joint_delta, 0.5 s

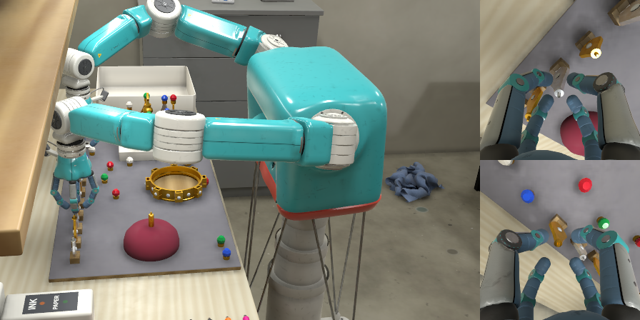R joints 112 40 -111 70 -57 71 132, 574 -169 103, -1 1 -100, 2 100 1, 39, tips 0 -26 123, 26 0 123, 0 26 123, -26 0 123. L joints 99 31 -88 61 -76 82 -42, 580 109 84, 0 0 -100, -1 -100 0, 27, tips 0 20 123, 20 0 123, 0 -20 123, -21 0 123. Torso joints 317. Base. Camera 485 1356 819, -19 -87 -45, -98 19 5

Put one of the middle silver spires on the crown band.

R500500500499500500499501t500500500i501500500m500501500r499500500 L487495496499492487500490t500497500i489500500m500505500r509500500 B500500500
